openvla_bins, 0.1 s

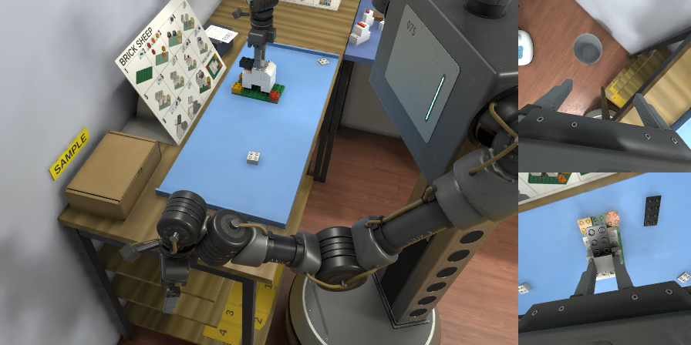R 2 -358 1389, -3 67 75, 30 -70 64, 31. L -187 219 889, -27 68 68, -19 -73 65, 110. Base. Camera 927, 3 -67 -75

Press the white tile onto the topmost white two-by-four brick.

128 128 128 128 128 128 0 128 128 128 128 128 128 255 128 128 128
